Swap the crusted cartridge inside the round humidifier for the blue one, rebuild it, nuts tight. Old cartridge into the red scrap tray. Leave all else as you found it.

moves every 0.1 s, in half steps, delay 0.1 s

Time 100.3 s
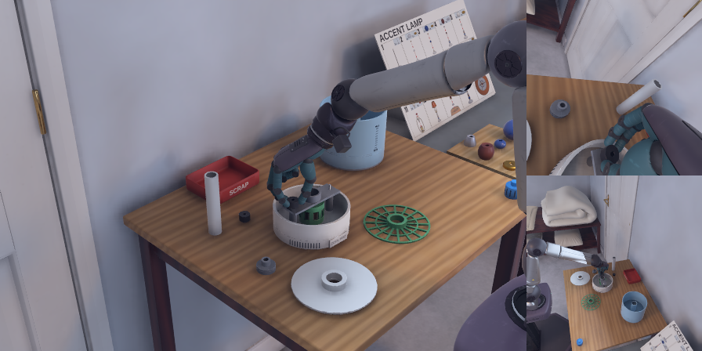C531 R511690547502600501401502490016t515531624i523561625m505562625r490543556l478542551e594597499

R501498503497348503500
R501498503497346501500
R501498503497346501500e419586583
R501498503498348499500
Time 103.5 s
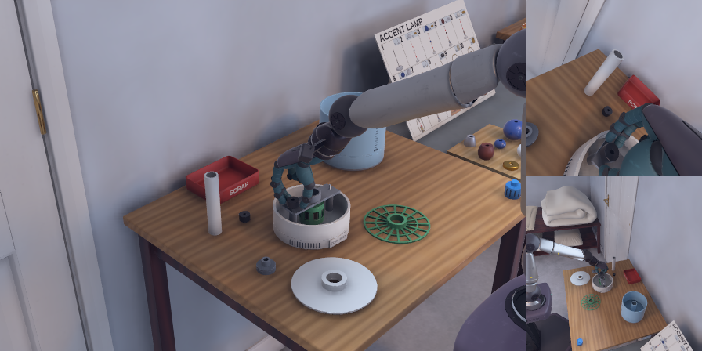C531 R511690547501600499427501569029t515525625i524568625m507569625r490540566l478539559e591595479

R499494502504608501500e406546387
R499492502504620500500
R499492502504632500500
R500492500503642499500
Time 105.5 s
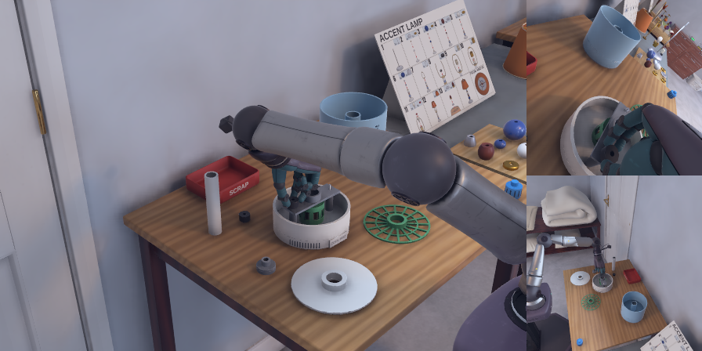C531 R511690548500600500558500582016t515531624i523561625m506563625r490540561l479539555e557617459

R503498497502358501500t501519494i499490497m500492497r500501497l500500498
R503498497502360501500t501520493l500501498
R503500497501366503500
R503500497501374503500m500492497r500501499l500501499
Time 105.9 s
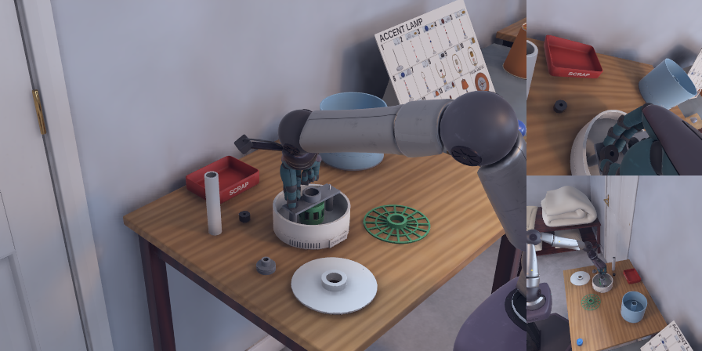C531 R511690547501600499486501599015t516532624i524561625m506563625r490541558l479540552e577601465

R503498497501388503500t500520493l500501499
R503498499501400503500
R503498499501410503500r499501499l500501499
R504498500501414503500
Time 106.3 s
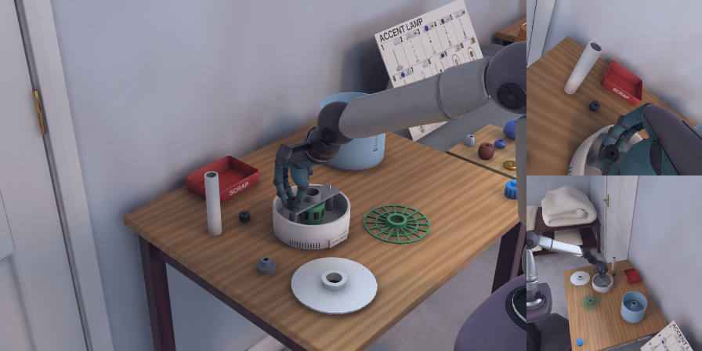C531 R511690547501600499432501573015t514532624i524561625m505563625r490541557l478541551e592595481

R504498500501412503500
R504498501501412503500
R502498501499402502500e507510571
R502498501499388502500
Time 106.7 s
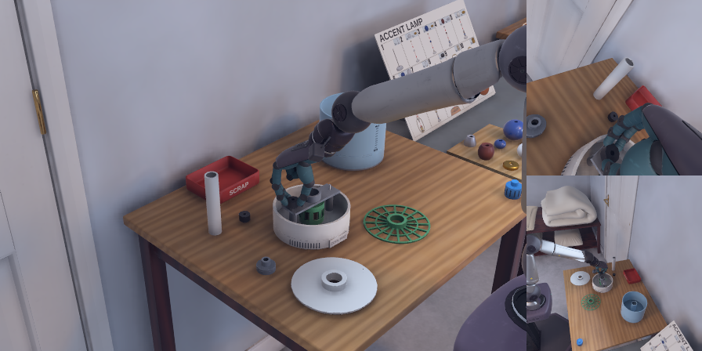C531 R511690547501600500406501534015t514532624i524561625m505564625r490542556l478542551e597594492

R502498501499372502500
R502498501499362504500
R502498501497358503500
R502498501497358503500
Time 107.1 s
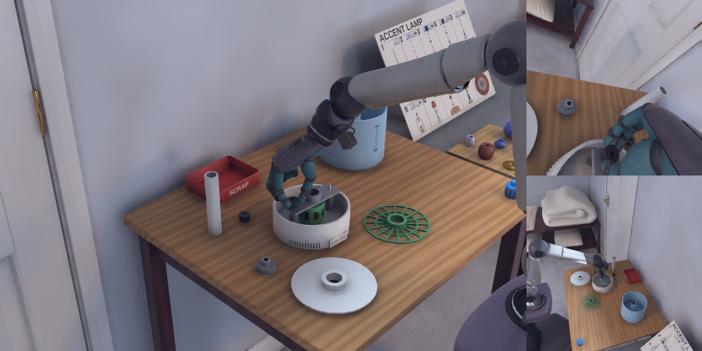C531 R511690547501600501405501468015t514532624i524560625m505563625r490542556l478542551e592599507

R502498501497378501500t501511497i499495498m500495498
R502498501497416501500t500501500i500499500m500499500
Rt500498500i500502500m500502500
R503498499498482499500t499497500i500504500m500505500
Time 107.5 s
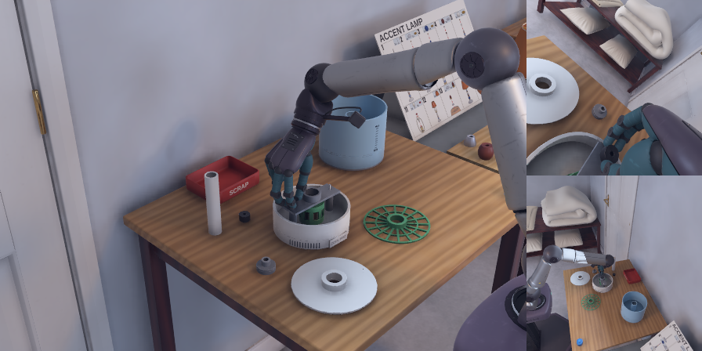C531 R511689547500600501441500419017t515530625i525561625m505563625r490542556l478542551e586607518

Rt499496500i500508500m500506500r500499502l500499501
Rr500500504l500498504
R502498501t500498500i499504500m501501500r500499503l501497504
Rt501499500r500499506l501499505
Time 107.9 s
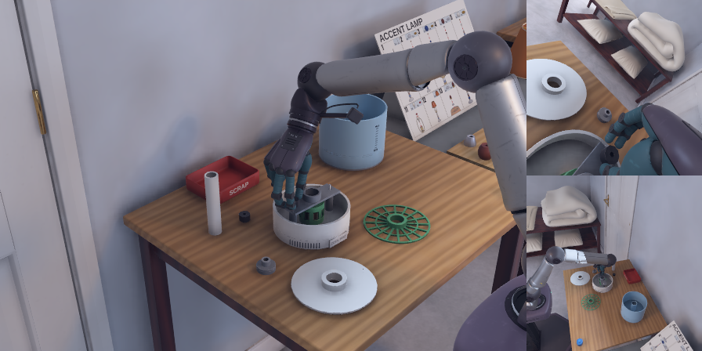C531 R511689547500600500445500417028t514526624i524568625m505569625r490541559l478540553e586607518

R502498501500504500500
R503498499500538500500r500500504l501500503
R503498499500580500500r500500502l500500502
R503498499500618500500r500500502l500500502e546444417
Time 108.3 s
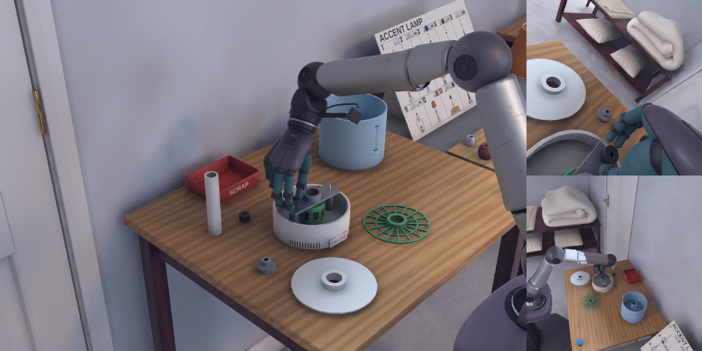C531 R511689547501600500438500422028t515525624i523569625m506569625r490540564l479539558e588605516

R503498499501636503500
R502498501502642501500
R504498501501642503500
R504498501501628503500
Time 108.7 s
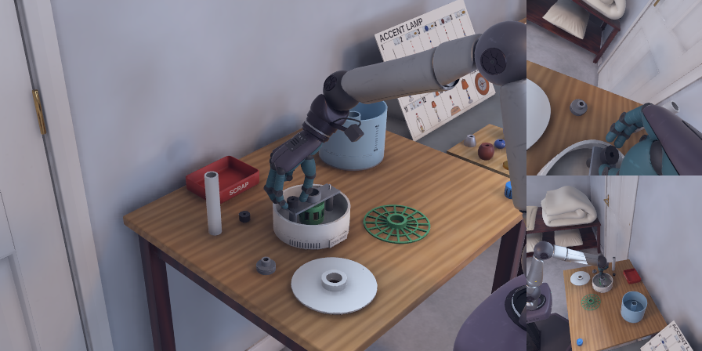C531 R511690547501600500402501482028t515525624i523569625m506569625r490540566l478539559e595597500

R503498499501612503500
R501496498501598503500
R498496499502590501500
R498496499502586501500
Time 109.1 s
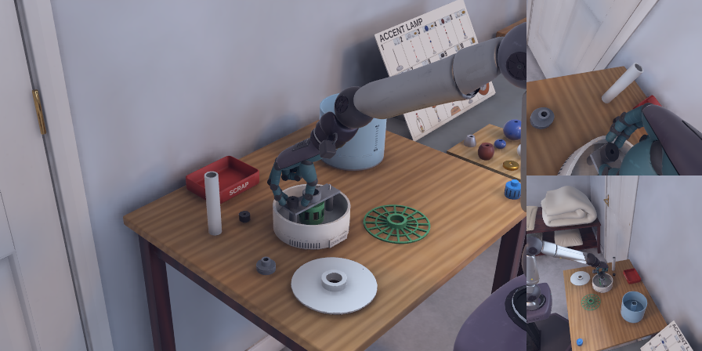C531 R511690547501600499409501542028t515525624i523569625m506569625r490540566l478539559e596594488

R498496499502586501500
R498498499502590501500e437518408
R500496500503602499500
R500494500504614500500
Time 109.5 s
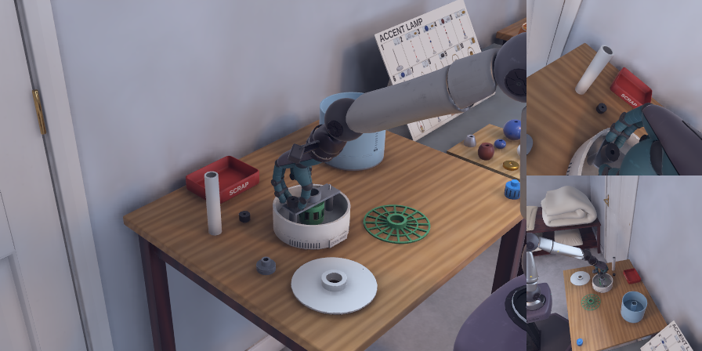C531 R511690547500600498439502579028t515525624i523569625m506569625r490540566l478539559e588596476

R499492502504626500500
R499492502504636500500
R499494502504640500500
R500496500503642497500
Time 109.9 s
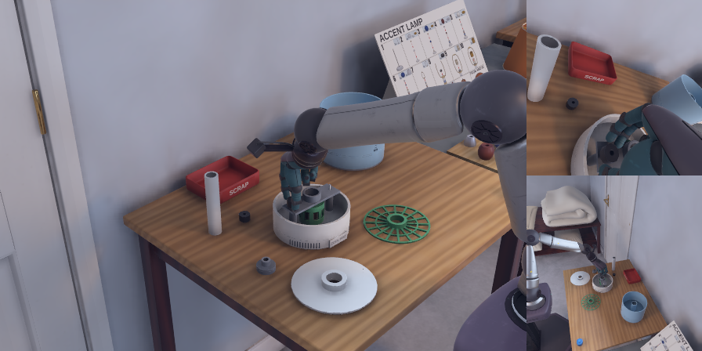C531 R511690548499600499502501600028t515525624i523569625m506569625r490540566l478539559e569607461

R501498498501642496500
R501498498501634498500t500505500i500495500m500496500
R501500498499600497500
R501500498499560497500t500505500i500495500m500496500
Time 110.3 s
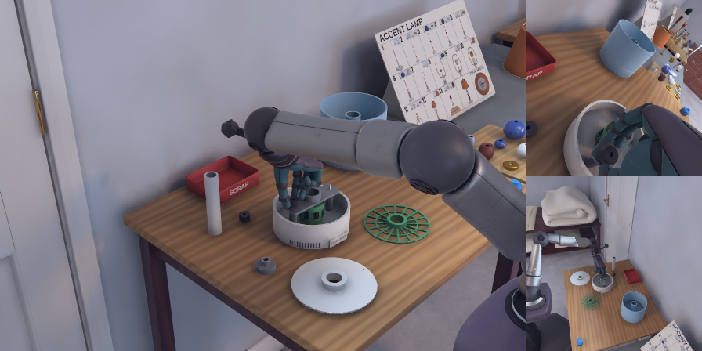C531 R511689548499600501570500572024t515527625i523566625m506567625r490540566l478539559e552622462

Rt500499500i500495500m500496500
Rt500499500i500495500m500496500
Rt501506498i500498499m500499499
Rt502516496i499496498m500497498r500500498l501500498
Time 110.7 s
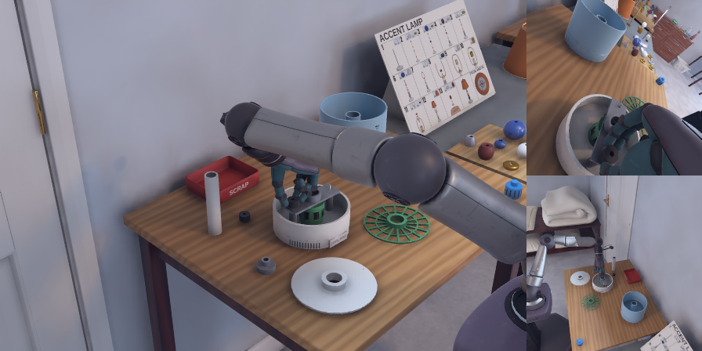C531 R511689548500600500581500558020t514528625i524562626m507563625r490540566l478539559e549625465

Rt503523493i499493497m499493497r500500497
Ri498491497m499491497l501500497
R504498500500476500500i498490496m499490496r500500497
R504498500500436500500r500500497l501500498
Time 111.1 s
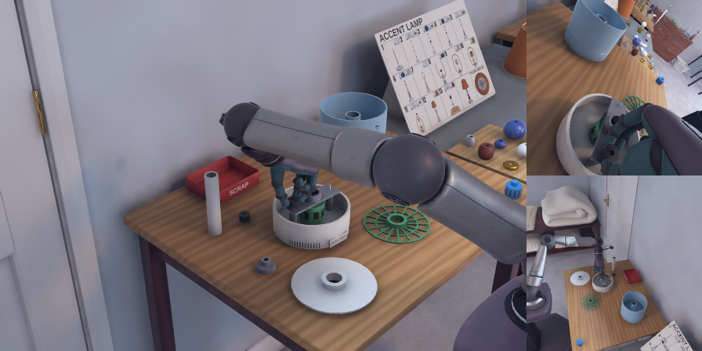C531 R510689548500600500581500558016t515531624i524563625m506563625r490540563l479539557e549624464

R503498499499394502500i499490497l500500498
R503498499500370500500t502520493m500492497r500500497l500500498
R503498499502360501500
R503498499502358501500t500521493r500501497l500501498
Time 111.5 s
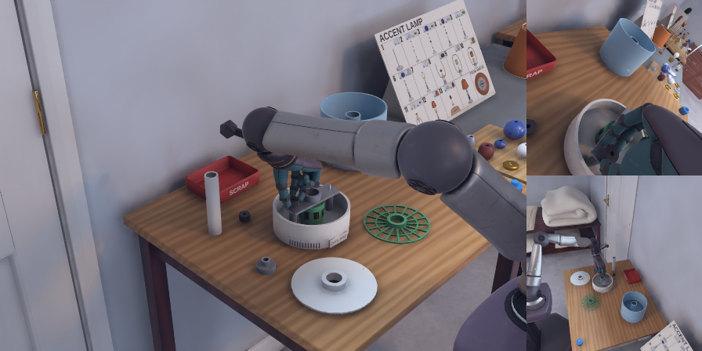C531 R511689548500600499540501592015t516531624i524561625m505562624r490540560l479539554e563611459

R501498498502360501500
R501500496501366503500
R501500496501376503500r500501498l500501498
R503498499501390503500
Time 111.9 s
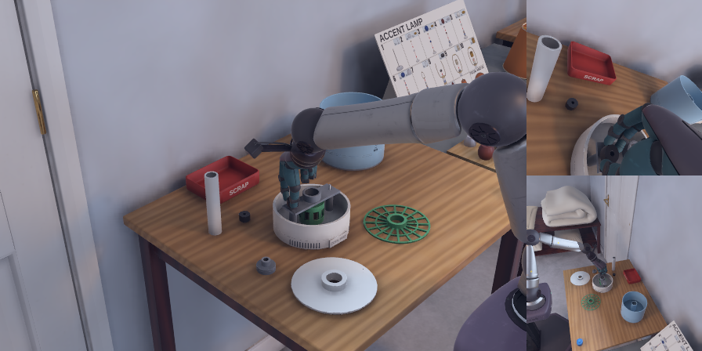C531 R511690547501600499467501594015t516531624i524561625m505562624r490541558l478540552e583598471

R503498499501402503500
R503498499501410503500t500520493i498491497r500502499l500501500
R502498501501414503500
R502498501499414502500
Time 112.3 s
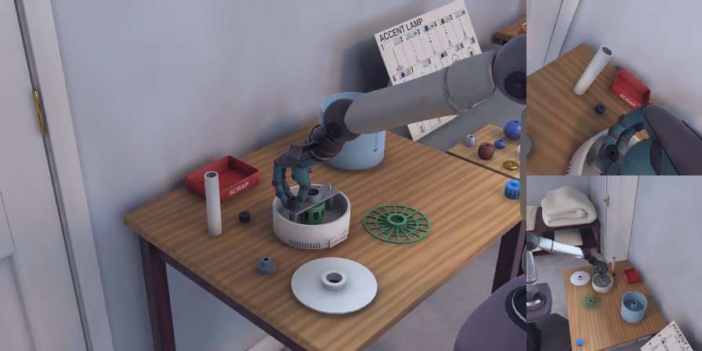C531 R511690547501600500426501568015t515532624i524561625m505563625r490542556l478541551e592594482

R502498501499412502500
R502498501497402501500
R500498500497384501500e489520586
R500498500497370503500
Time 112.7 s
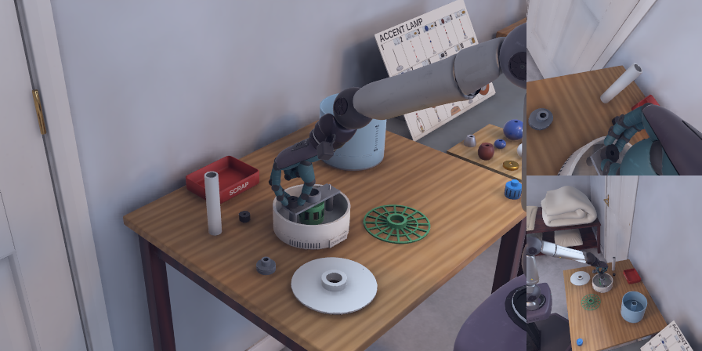C531 R511689547502600501402501519015t515532624i524561625m505563625r490543556l478542551e597595496

R500498500497360503500
R500498500497358503500
R501498498495358502500
R503498499496380500500t500511497i499496499m501496499
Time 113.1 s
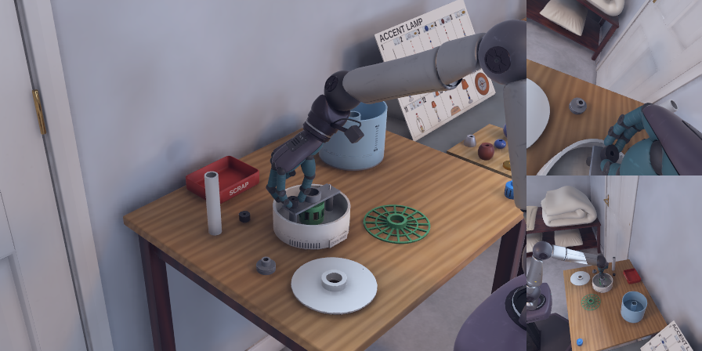C531 R511689547501600502415502448015t515531624i524561625m505562625r490543556l478542551e591602512

R503498499496420500500t500501500i500501500m500501500
R503498499497458501500t500498500i500502500m500503500
Rt499497500i500504500m499505500
R503498499498494499500t499497499i500504500
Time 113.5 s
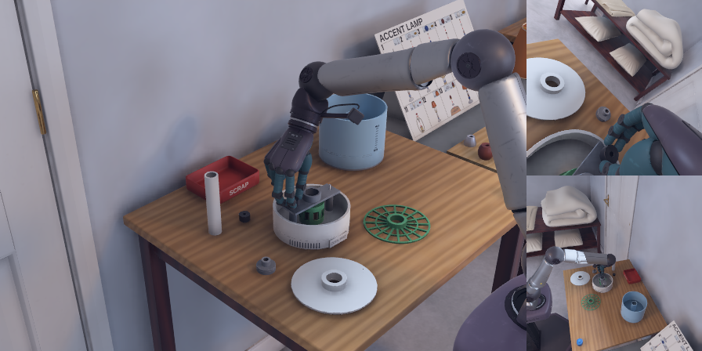C531 R511689547500600501445500416020t516528625i524563625m505564625r490543556l478542551e586607519

Rm500502500
hold
Rt500499500i500501500r500498504l501498503
R503500499500508500500i500502500m501501500l500499503
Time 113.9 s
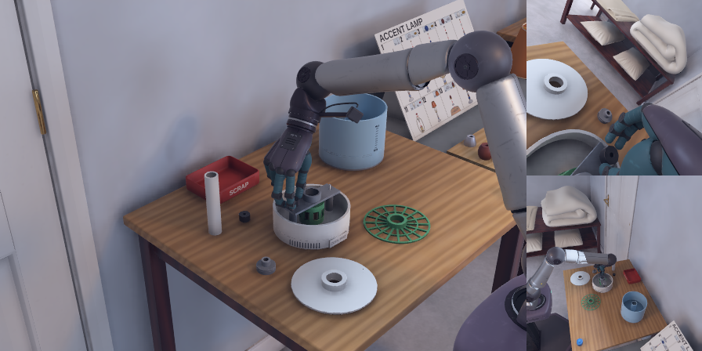C531 R511689547500600500447500415025t515526624i524566625m505567625r490543556l478542551e586607519

R503500499500544500500r500498507l500499504
R503498499500584500500r500500504l500499502
R502498501500618500500r500500504l501498504
R502498501500634500500l501499504
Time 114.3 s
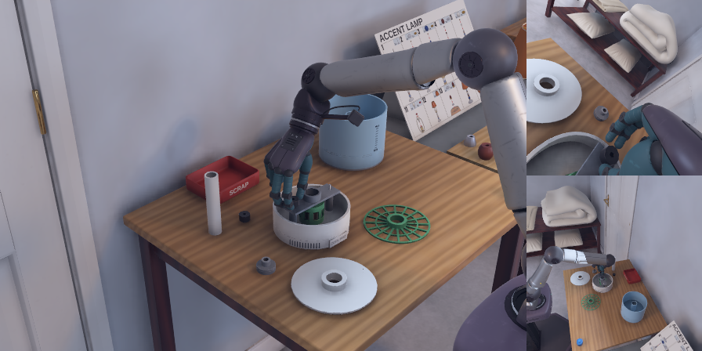C531 R511689547501600500427500432027t515525624i524568625m506568625r490541563l478540555e591603513

R502498501499640502500r500500502
R504498501501640503500r500500502
R504496501501626503500r500499501l500500501
R503498499501612503500r500499501
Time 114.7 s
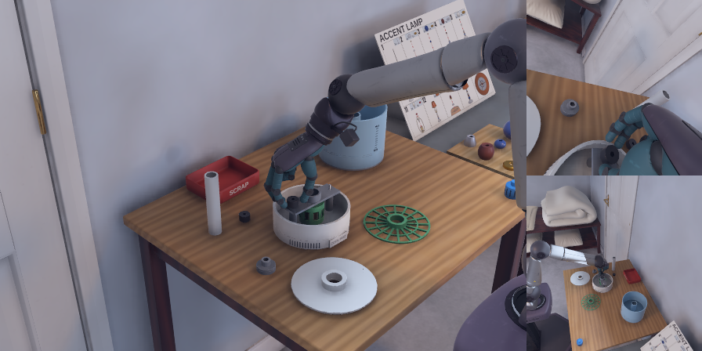C531 R511690547501600499400501499028t515525624i524568625m506568625r490541565l479539559e597595498

R500496500501598503500
R499498497502590501500
R499496497502588501500e468500420
R499496497502586501500
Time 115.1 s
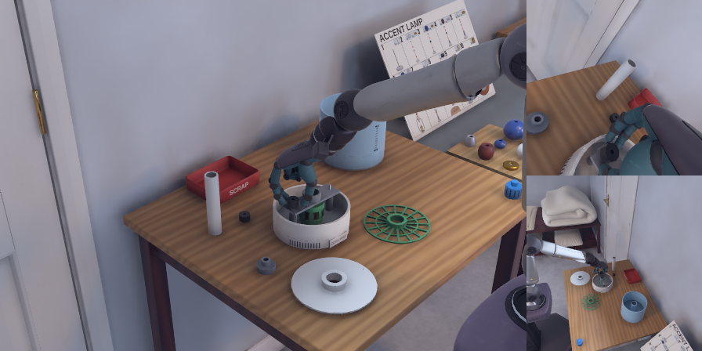C531 R511690547501600499414501551028t515525624i524568625m506568625r490540566l479539560e595594487

R498496499502590501500
R499496502502598501500
R499494502504608500500e409540397
R499494502504620500500
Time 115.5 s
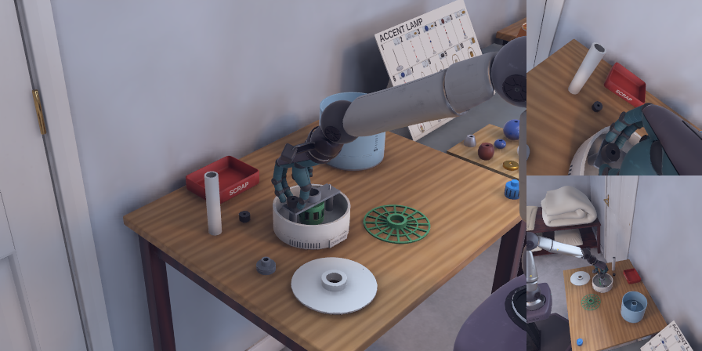C531 R511690547500600498443502582028t515525624i524568625m506568625r490540566l479539560e589595477

R499492502505630498500
R499494502503638499500
R500496500503642499500
R500498500501640498500
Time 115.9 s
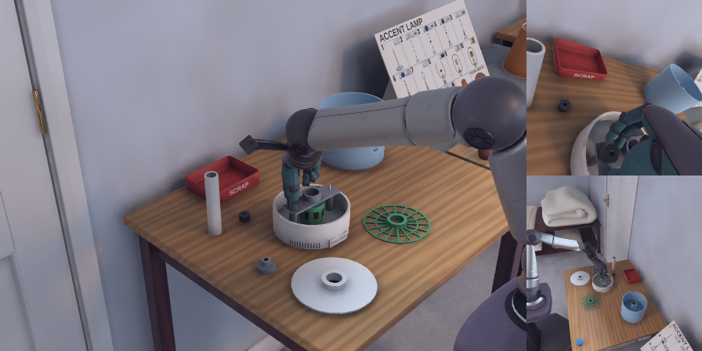C531 R511689548499600499516501599028t515525624i524568625m506568625r490540566l479539560e567609461

R501498498501632498500t500504500i500496500m500496500
R501500498499598497500
R503500499499560497500m500496500
R503500499499526497500t500503500i500496500m500496500
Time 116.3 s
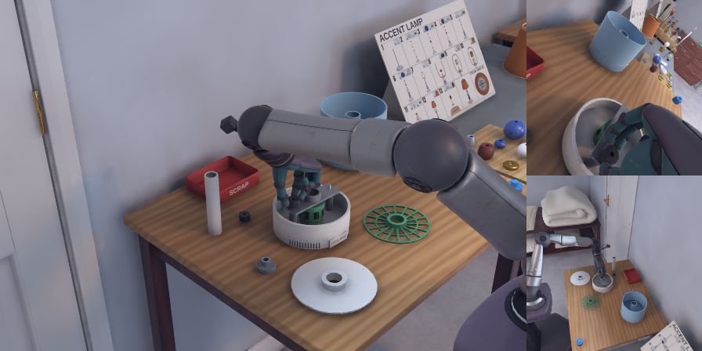C531 R510689548499600501570501571022t515528624i524565625m506565625r490540566l479539560e554619463

Rt500499500m500501500
Ri500496500
Rt500501500i499501500m500499500
Rt501509498i499497499m500495499r500500499l500500499
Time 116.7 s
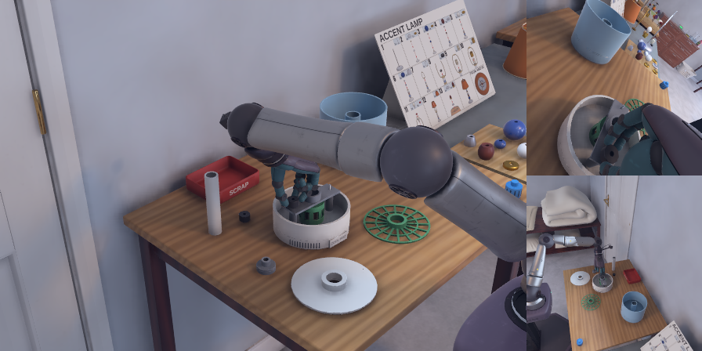C531 R511689548500600500578500563021t515528624i524562625m506565625r490540566l479539560e551622465

Rt501513497i499495498m500493498r500500497l501500497
R503498499500478500500t501510498i499495499m500495498
R503498499500436500500t501511497i499495499m500494498r500500497l501501497
R503498499500396500500t501513496i499494498m500493497r500500497l501500497
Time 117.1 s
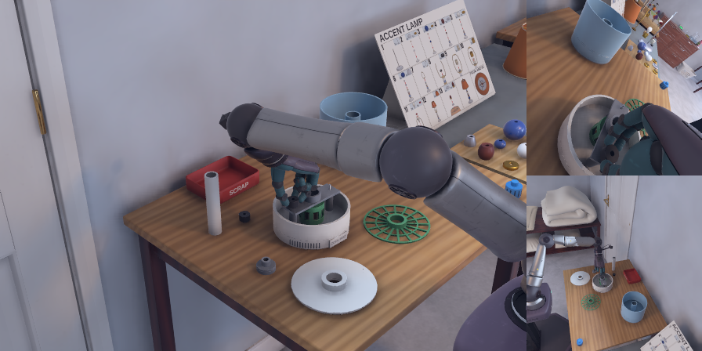C531 R510689548500600500575500566017t515531624i524562625m506563625r490540563l479539557e553620463

R503498497500372500500l500500498
R503498497500362500500t501515495i499493498m499492497r500500497l500500498
R503498497502358501500t501518494i499492498m499491497l500500498
R503498497502362501500t501519493i498491497r499501497l500501498
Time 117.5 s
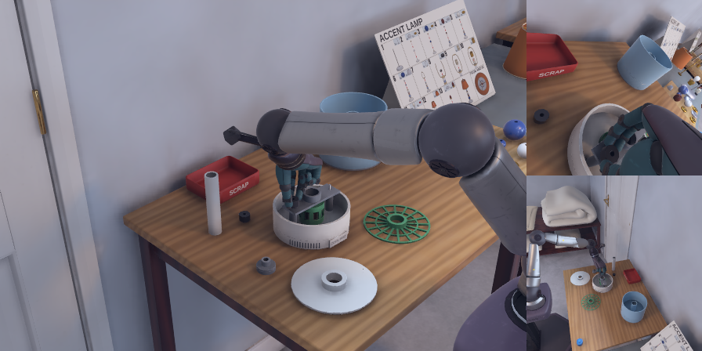C531 R511689548500600499518501598016t516531624i524562625m506563625r491540560l479540554e571606463

R503500497501370503500t501520493m500490496l500501498
R503500497501380503500
R503498497501392503500t500519494r500501499l500501499
R505498498501402503500
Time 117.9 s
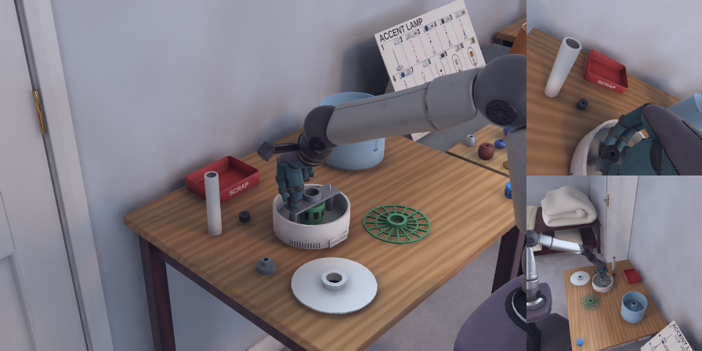C531 R511689547500600499450501587016t516531624i523561625m506563625r490541557l479541552e588596476

R504498500502410501500
R504498500502412501500r500501499l500501499
R504498500499414502500
R504498501499412502500
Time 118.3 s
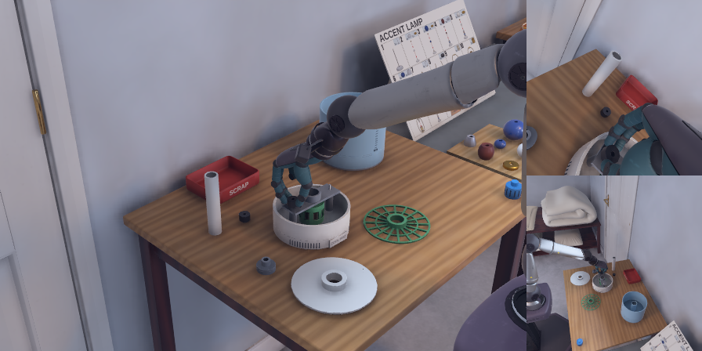C531 R511689547501600500415501552016t515531624i523561625m506563625r490542556l478542551e596594489

R504498501499402502500
R502498501499386502500e490520584
R502498501497372503500
R502498501497362503500
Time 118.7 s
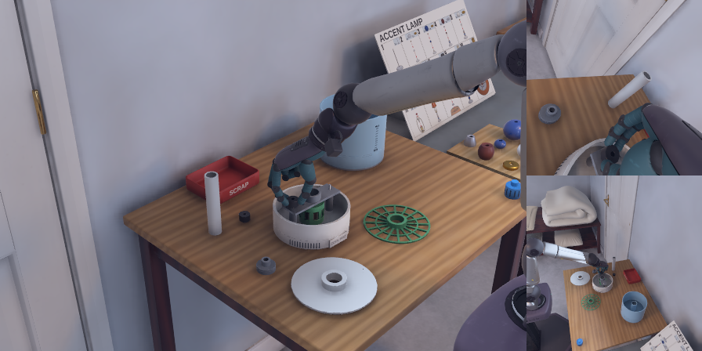C531 R511689547502600501400502501016t515531624i523561625m506563625r490542556l478542551e596596501

R504498501495358502500
R504498501497358503500
R504498501497380501500
R504498501497422501500
